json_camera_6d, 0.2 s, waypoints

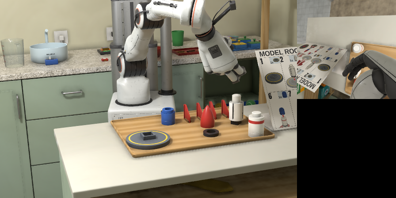R 298 -139 1697, 40 3 92, 31 94 -16, 64, tips 21 24 176, 34 109 178, 9 109 177, -14 57 94, -30 55 84. Base. Camera 602, -3 -96 -28
{"arm": {"position": [0.298, -0.139, 1.697], "rotation": [0.863, -0.347, -0.368, 0.307, 0.937, -0.164], "gripper": 0.064, "thumb": [0.021, 0.024, 0.176], "index": [0.034, 0.109, 0.178], "middle": [0.009, 0.109, 0.177], "ring": [-0.014, 0.057, 0.094], "little": [-0.030, 0.055, 0.084]}, "base": [0.000, 0.000, 0.000]}

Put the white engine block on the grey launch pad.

{"arm": {"position": [0.311, -0.138, 1.693], "rotation": [0.858, -0.339, -0.387, 0.308, 0.941, -0.141], "gripper": 0.064, "thumb": [0.022, 0.024, 0.176], "index": [0.034, 0.109, 0.177], "middle": [0.009, 0.109, 0.177], "ring": [-0.014, 0.057, 0.093], "little": [-0.030, 0.055, 0.084]}, "base": [0.000, 0.000, 0.000]}
